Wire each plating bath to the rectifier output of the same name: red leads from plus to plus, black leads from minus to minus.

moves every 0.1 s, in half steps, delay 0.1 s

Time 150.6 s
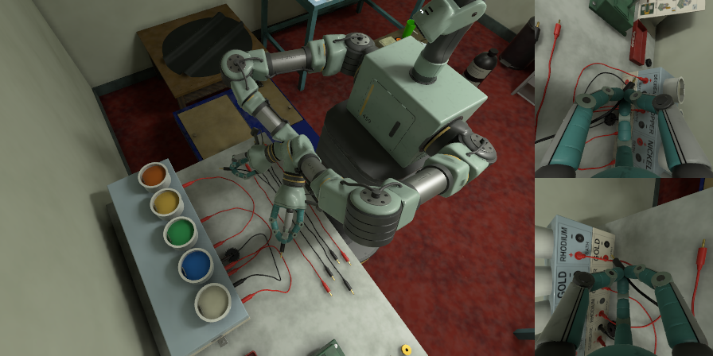C561 R479715378422562503562578495002t500491645i509503646m491503645e485651426 L515695312482561423490421439003t500508645i509496645m491496645e553627301

R498494466502450504500 L449482541494556503500
R493500471502450504500e500556580 L452492535494554503500
R488506477502448504500e503544587 L455500529494554503500e510562461
R480518480502448504500 L459512524494554503500e515578451
R470530479499450506500 L464524518494554503500
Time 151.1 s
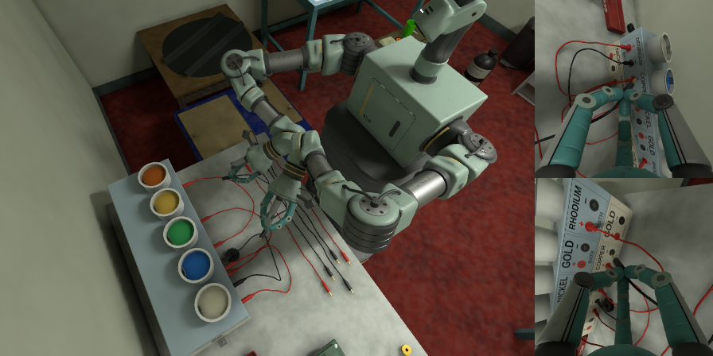C561 R478715371424561478559579515002t500491645i509503646m491503645e484661439 L504692320455558432471419449003t500508645i509496645m491496645e553632298

R460540476499460506500 L467536509494554503500
R455548473500472504500 L470546499494554503500
R449556468 L461558484494548501500e558640432
R445564466 L451566471496540502500e556616444
R443566466 L443570464496528502500
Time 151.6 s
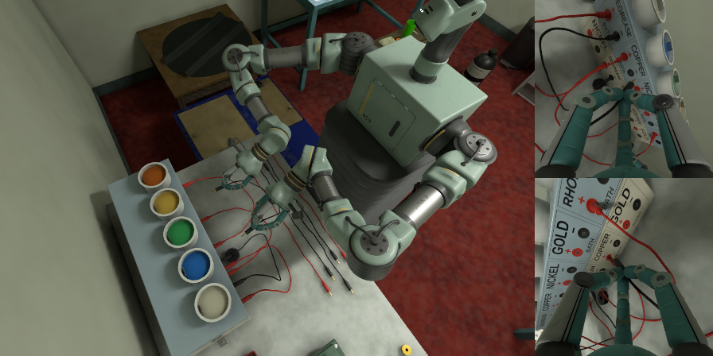C561 R471722366429559461552581528002t500491645i509503646m491503645e485664449 L497699322434556449457417464003t500508645i509496645m491496645e559651287

R443564468 L440570463
R451556473 L447562470
R460546480 L456550477
R475528485 L471530485
hold
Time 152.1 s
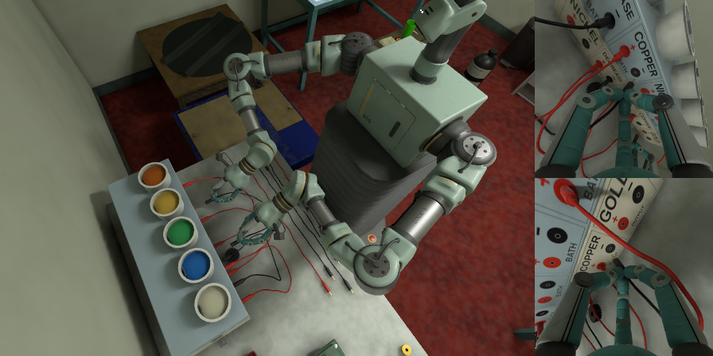C561 R461734360430559460552581529002t500491645i509503646m491503645e485669445 L486711316429555456454416471003t500508645i509496645m491496645e564664283

hold
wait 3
L502498500
hold
R502498498
hold
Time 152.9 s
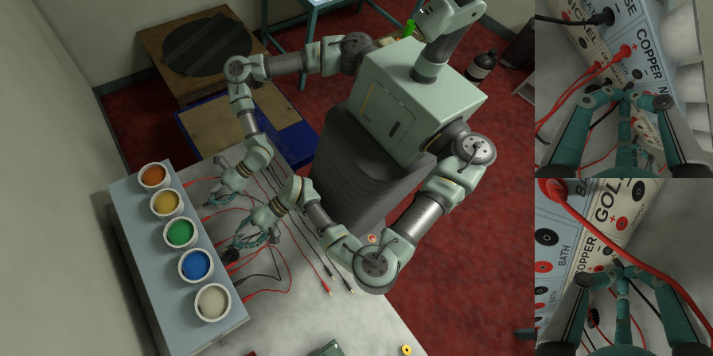C561 R459736359430559460552581529002t500491645i509503646m491503645e486670444 L484714315428554456454416471003t500508645i509496645m491496645e564665284

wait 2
R492496495500498500500 L494498495502500500500
R485498490502496502500 L485500488502500498500
R481496488 L481500486
R483498488 L483498488
R487498491 L487498493
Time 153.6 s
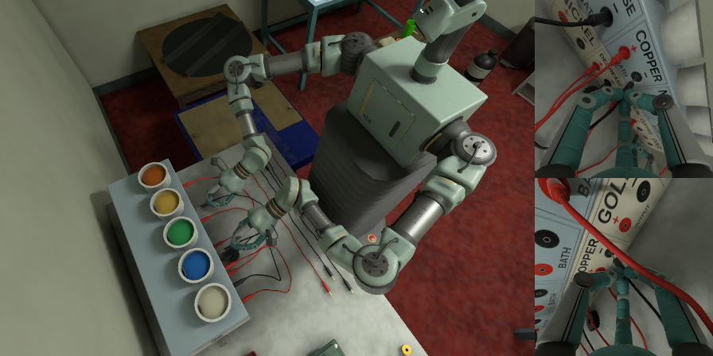C561 R457736358430559459551581530002t500491645i509503646m491503645e486670443 L482714313429555457453417471003t500508645i509496645m491496645e564665284

R491496493 L490496495
hold
hold
hold
hold
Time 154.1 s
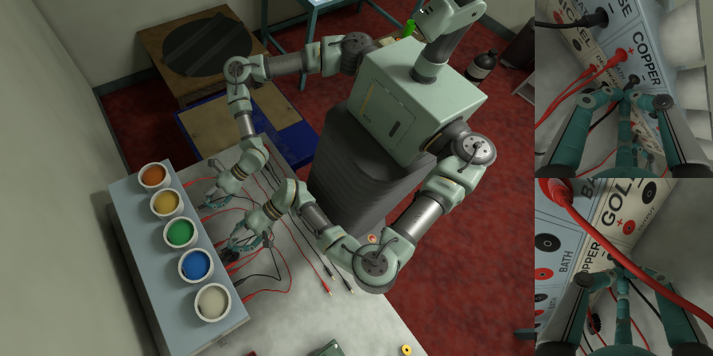C561 R455736357430559459550581531002t500492645i509504646m491504645e485669442 L480714312429555457453417471003t500508645i509496645m491496645e564664284

R500500500493500511500 L502498498495500508500t500498499i495501498m505502498
R500500500488500523500m505498498 L500500498492500515500m506502498
R496502498488500523500 L496502496492500515500
R490500495 L493500493
R485498490 L487498491i494502498
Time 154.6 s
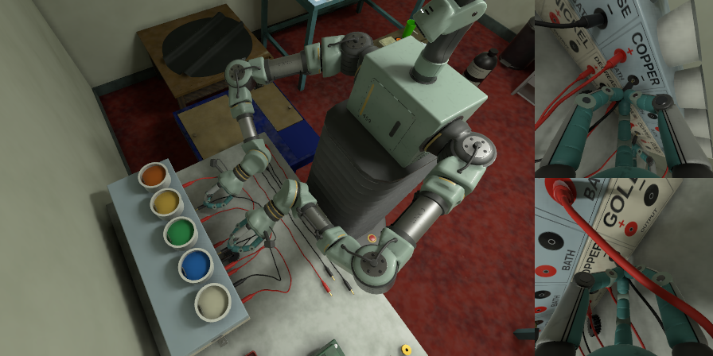C561 R455737356426551457543586527002t500492645i509504646m491504645e486673443 L479714312426550456458413473002t500508645i509496645m491496646e564666284

R483498490 L485498488
R483498490 L483498486
R481498490 L480496484t500498499
R477496488 L478496484
R471496485 L472494479
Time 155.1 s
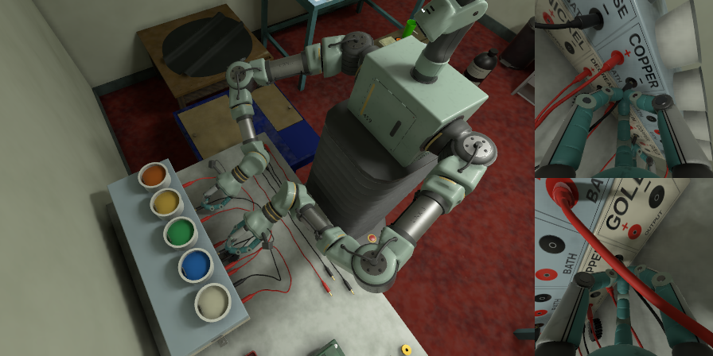C561 R452737355425549456542587526003t500492645i509505646m491504646e487674442 L478714311425549456459413474002t500507645i509496646m492495646e564667284

R468496482 L469496475
R466498480 L465496472
R468498482i495497498 L467498472
R467498484 L467498470
R467500484 L472502477
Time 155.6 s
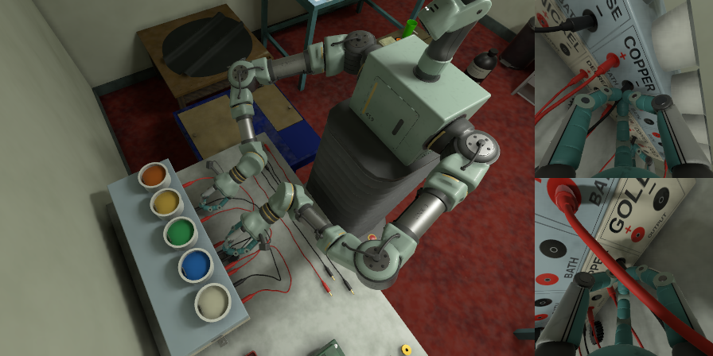C561 R451736354425550456542587526003t500492644i509506645m491505645e487673440 L476714310425550456458413473003t500506644i510494646m492493645e563666285

R470502483
R470502483
hold
hold
hold
hold
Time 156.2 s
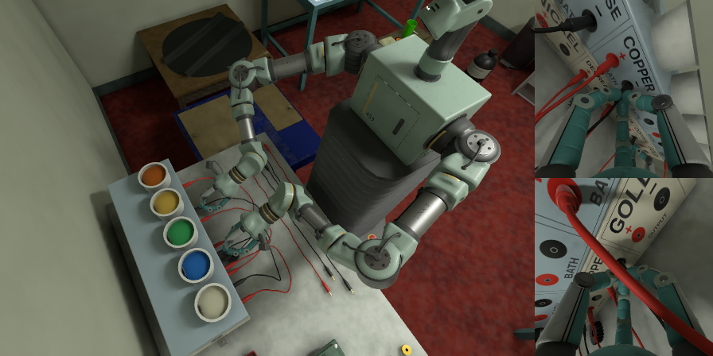C561 R451736354425550456542587526003t500492644i509507645m491505645e487673440 L476714310425550456458413473003t500506644i510494646m492493645e563666285

R483500490e498494496 L487502487
R496500498 L499502494
R504500502t500498500i497497499m502498499 L506502499t500503501i496503499m502504499
R508500503t500493502i502500501m497501501 L510502501t500508502i502499500m496500501
R508498503t500490502i506503501m494504501 L510500501t500511502i505496501m493497501
R510496503i507504502m493505502 L510498503i506495501m493496501
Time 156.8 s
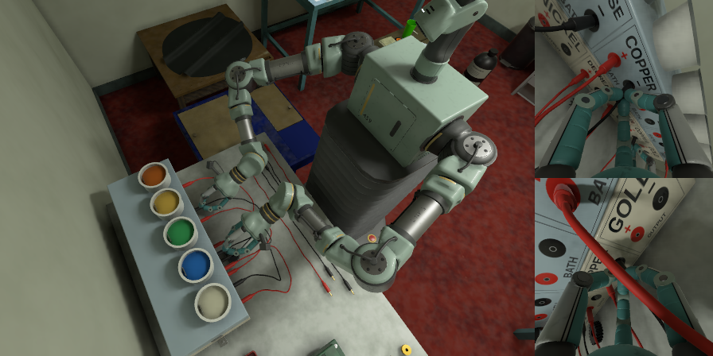C561 R451737354425549456542587526006t500488645i510505645m491505645e486673441 L476714310425549455459413474006t500511646i510495645m491495645e563666284

R512496503i507504503m493505502 L512496503i506495502m493496502
R514492505i503502501m497502501 L512490505i503498500m497498501
Ri500501500 L512490505i501500500
Ri499500500
Rm501500500 Lm501500500
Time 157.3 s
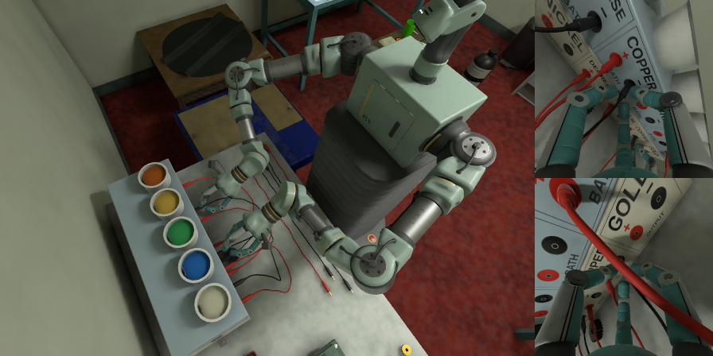C561 R452736355425549456541587526021t500482646i516509647m484509647e486674442 L478714311425549455459413474021t500518647i516491647m484491647e564667284

Li499500500
hold
hold
R519482508 L525482513e500492498
R534470518 L547466527e503488494
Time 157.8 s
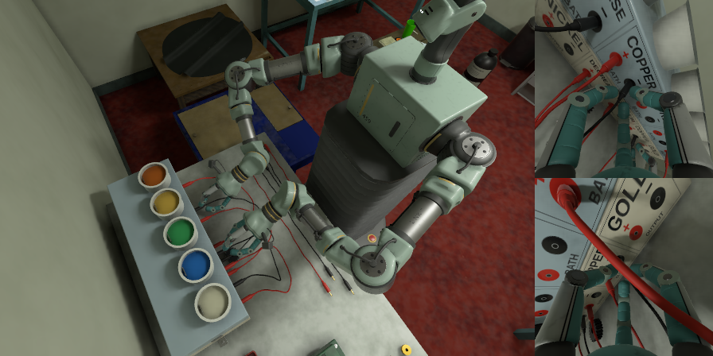C561 R452736355425549456542587526020t500482646i516509647m485509647e486673442 L478714311425549455459413474020t500518647i515491647m485491647e564667284

R553454530 L572448540502490500500e496490502
R563446535 L584440547504480498500
R569442535498504500500 L578450538506466499500
R567444535498512498500 L566464525506458497500
R565446533498524496500 L558480506508452497500e466494537
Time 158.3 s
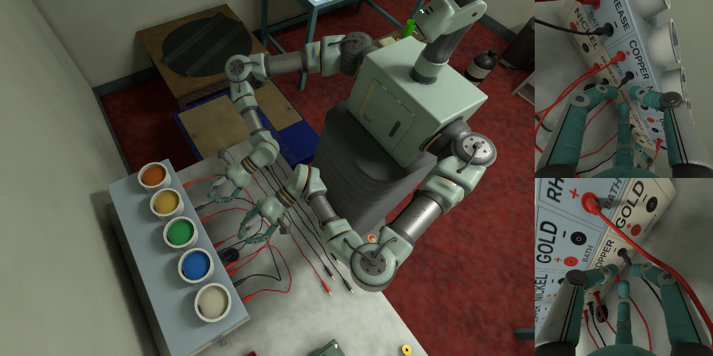C561 R462728361424549456542587525020t500482646i516509647m485509647e486672447 L490706317430550449462414468020t500518647i515491646m485491647e563666285

R559450530499536494500 L555492490508452497500e467462531
R552458524499546492500 L561500474508452497500e470418519
R542468521499552492500e514552439 L569506459508454499500e476392514
R534478520499554492500e516556439 L578510446508452499500e485382508
R530484523497554492500e520554440 L585516435508452497500e498390502
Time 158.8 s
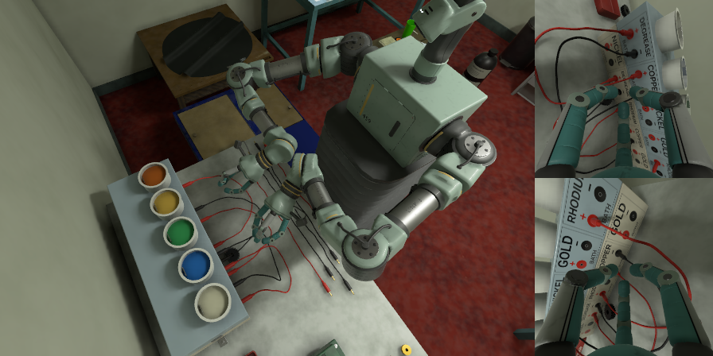C561 R471721367418552475551585512020t500482646i516509647m485509647e488677444 L501705314448555434472416453020t500518647i515491646m485491647e557658290

R527488527497554492500e515530437 L590520427508452497500
R527492527497552490500e495472431 L591524423508454497500
R525494527497550492500e479404415 L588526425508454497500
R523496531499552492500e474360407 L584530428510454497500
R522498539499554492500e481352410 L577532436510452497500
